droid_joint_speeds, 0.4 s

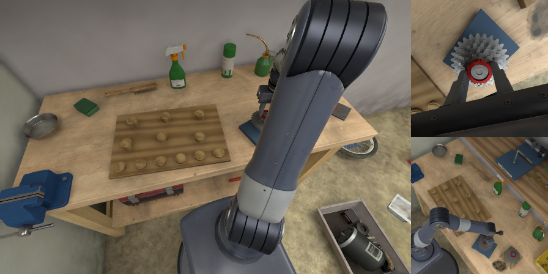R joints 36 31 89 0 60 161, 417 -254 116, 0 1 -100, -30 -96 -1, 40. Torso joints 534. Camera 10 131 668, 55 -17 -82, -30 -95 0

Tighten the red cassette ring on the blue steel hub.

[0.00, 0.00, 0.00, 0.00, 0.00, 0.11, 0.73, 0.000]
